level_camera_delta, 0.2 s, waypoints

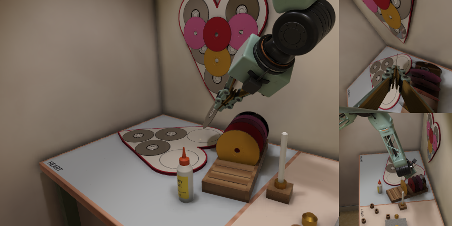R 143 238 758, -32 64 70, 84 53 -10, 0. Camera 411, -2 32 95, 100 6 0

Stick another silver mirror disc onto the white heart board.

R493505513499517508500
